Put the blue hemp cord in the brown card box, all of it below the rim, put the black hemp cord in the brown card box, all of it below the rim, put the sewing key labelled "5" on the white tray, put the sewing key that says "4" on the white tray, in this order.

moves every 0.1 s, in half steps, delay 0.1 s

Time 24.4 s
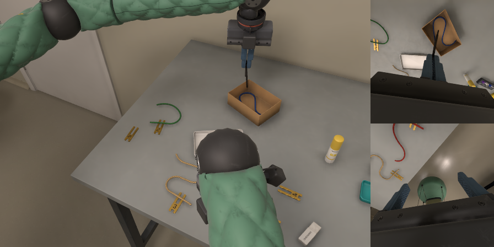C548 R504645315500600500547500412110e509605190 L528641431500600502599500485003e402600441

hold
hold
hold
hold
hold
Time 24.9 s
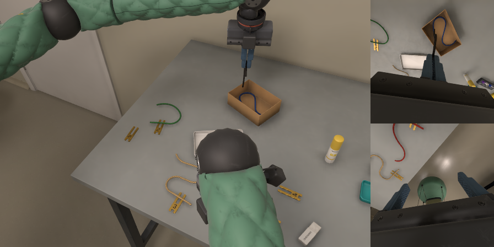C548 R504645315500600500547500412110e509605190 L528641431500600502599500485003e402600441

hold
L495522497
L495548497
L501564498
L510564499497502501500
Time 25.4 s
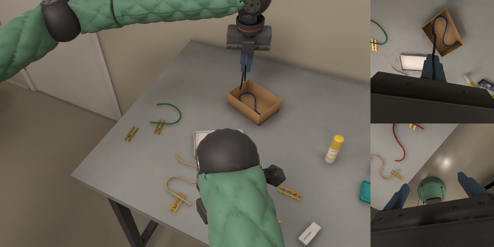C548 R504645315500600500547500412110e509605190 L528646431500600502599500485003e401603442

L521562500e532534473
L527560505
L534554509498500499500
L536556510
L537556508498502499500
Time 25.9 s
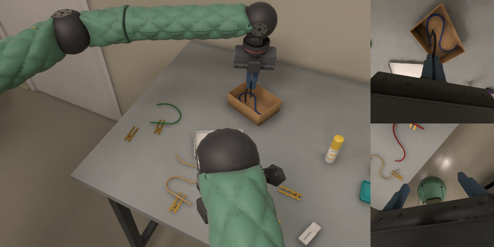C548 R504645315500600500547500412110e509605190 L534662432499600500599501485003e407611437

L535556507498502499500
L533558503
L530558501498500499500e555532442
L524554498e551528444
L517544494498500499515
